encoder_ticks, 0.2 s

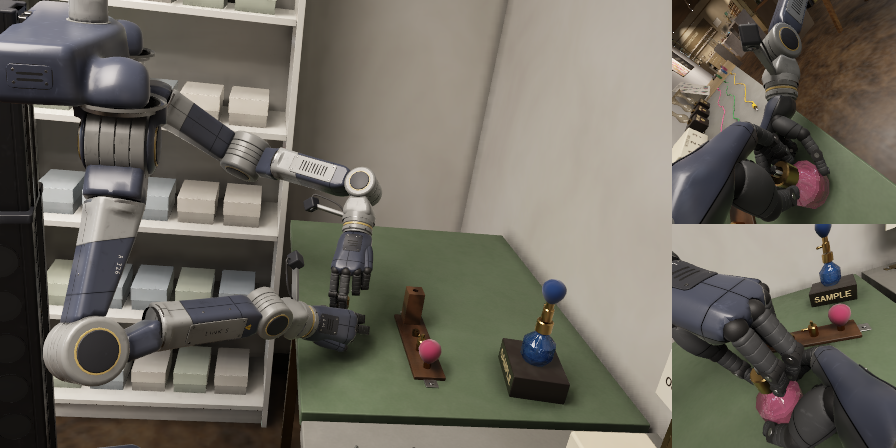R joints 100 33 -121 99 38 -18 56, 484 -139 31, 32 76 -57, 92 -38 0, 52, tips 16 14 124, 24 81 126, 6 81 125, -10 43 55, -22 42 50. L joints -5 62 -61 47 91 -75 -80, 487 -135 74, 3 -12 -99, 45 89 -9, 22, tips 15 -28 124, 24 -65 125, 6 -65 125, -10 -41 57, -22 -42 51. Torso joints 590. Base. Camera 92 -1174 697, 31 87 -38, 95 -28 11
3182,2426,670,3173,2483,1838,2689,52,16,14,124,24,81,126,6,81,125,-10,43,55,-22,42,50,1994,2753,1356,2584,3079,1200,1143,22,15,-28,124,24,-65,125,6,-65,125,-10,-41,57,-22,-42,51,590,0,0,2048

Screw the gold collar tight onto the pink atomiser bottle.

3179,2427,670,3169,2485,1839,2688,37,16,46,115,23,65,123,6,65,122,-10,43,56,-21,41,51,1992,2754,1356,2582,3079,1199,1145,8,15,-35,122,23,-61,124,6,-62,123,-10,-42,56,-21,-41,51,590,0,0,2048
